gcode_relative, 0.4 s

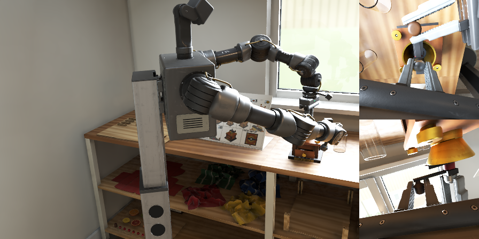R 714 135 173, 29 94 -15, -96 30 2, 20. L 657 171 184, 0 0 -100, -78 -62 0, 24. Base. Camera -94 -1281 755, 8 94 -33, 99 -11 -6

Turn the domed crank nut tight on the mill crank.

T1 G91 G1 X0.0 Y0.0 Z0.0 A0.0 B0.0 C0.0 S0.3
T2 G91 G1 X0.6 Y0.0 Z0.0 A0.0 B-0.1 C-5.1 S0.5
